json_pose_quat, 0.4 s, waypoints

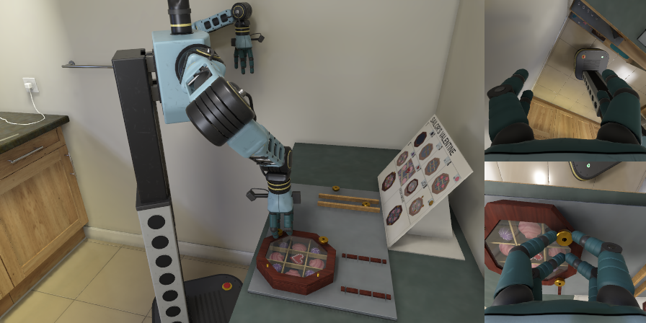R 241 -349 65, 7 -4 -100, 43 90 0, 18, tips 19 -18 131, 19 16 130, -19 6 127, -19 -7 127. L 322 359 376, 0 0 -100, 0 -100 0, 106, tips 19 61 131, 19 -61 131, -19 -61 131, -19 61 131. Base. Camera -32 -1072 662, 20 87 -44, 97 -24 -4
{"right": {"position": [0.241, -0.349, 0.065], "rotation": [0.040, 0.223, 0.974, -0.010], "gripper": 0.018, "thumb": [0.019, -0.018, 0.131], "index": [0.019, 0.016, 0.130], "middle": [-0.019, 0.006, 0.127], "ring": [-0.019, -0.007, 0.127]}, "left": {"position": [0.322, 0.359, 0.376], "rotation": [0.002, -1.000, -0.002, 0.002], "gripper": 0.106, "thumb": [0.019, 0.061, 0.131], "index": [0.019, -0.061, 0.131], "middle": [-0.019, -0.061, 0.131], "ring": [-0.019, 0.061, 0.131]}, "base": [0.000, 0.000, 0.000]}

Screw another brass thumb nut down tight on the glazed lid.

{"right": {"position": [0.245, -0.342, 0.064], "rotation": [0.041, -0.045, 0.998, 0.002], "gripper": 0.026, "thumb": [0.019, -0.023, 0.131], "index": [0.019, 0.021, 0.131], "middle": [-0.019, 0.011, 0.128], "ring": [-0.019, -0.011, 0.128]}, "left": {"rotation": [0.001, -1.000, -0.002, 0.002]}}
